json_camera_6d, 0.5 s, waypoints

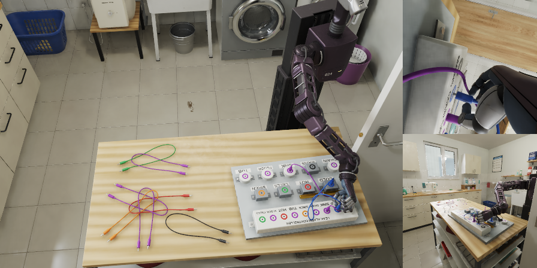R 538 295 1451, -70 72 6, 54 57 -62, 7, tips 15 25 90, 15 54 92, 6 36 62, -9 34 53, -18 33 49. Base. Camera 1427, -3 -61 -79
{"arm": {"position": [0.538, 0.295, 1.451], "rotation": [0.472, 0.399, 0.786, 0.541, 0.574, -0.615], "gripper": 0.007, "thumb": [0.015, 0.025, 0.090], "index": [0.015, 0.054, 0.092], "middle": [0.006, 0.036, 0.062], "ring": [-0.009, 0.034, 0.053], "little": [-0.018, 0.033, 0.049]}, "base": [0.000, 0.000, 0.000]}

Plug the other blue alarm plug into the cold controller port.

{"arm": {"position": [0.542, 0.286, 1.440], "rotation": [0.472, 0.399, 0.786, 0.541, 0.573, -0.616], "gripper": 0.008, "thumb": [0.015, 0.024, 0.091], "index": [0.014, 0.054, 0.091], "middle": [0.006, 0.036, 0.063], "ring": [-0.008, 0.034, 0.055], "little": [-0.017, 0.033, 0.049]}, "base": [0.000, 0.000, 0.000]}
